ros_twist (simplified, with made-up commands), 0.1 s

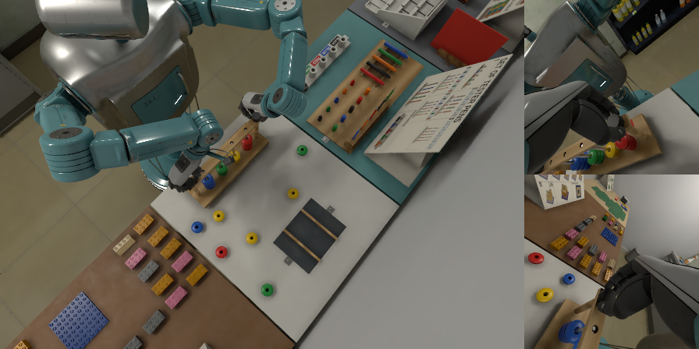R 450 -145 999, 0 0 -100, -16 -99 0, 22, tips 15 27 125, 21 65 126, 3 63 125. L 448 141 999, 1 0 -100, 98 19 1, 22, tips 16 -27 124, 22 -64 126, 4 -64 125. Base. Camera 772 -205 1882, -20 23 -95, 75 67 1

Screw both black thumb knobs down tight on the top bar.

right_twist: {linear: {x: 0.000, y: 0.000, z: 0.000}, angular: {x: -0.01, y: 0.00, z: 0.53}}
right_gripper: {position: 0.024}
right_thumb: {thumb_x: -0.003, thumb_y: -0.018, thumb_z: 0.001}
right_index: {index_x: -0.002, index_y: 0.012, index_z: 0.003}
right_middle: {middle_x: -0.001, middle_y: 0.012, middle_z: 0.002}
left_twist: {linear: {x: 0.003, y: 0.005, z: 0.000}, angular: {x: 0.06, y: 0.04, z: 0.51}}
left_gripper: {position: 0.024}
left_thumb: {thumb_x: 0.001, thumb_y: 0.010, thumb_z: 0.001}
left_index: {index_x: -0.001, index_y: -0.013, index_z: 0.001}
left_middle: {middle_x: -0.001, middle_y: -0.010, middle_z: 0.000}
cmd_vel: {linear: {x: 0.000, y: 0.000}, angular: {z: 0.00}}
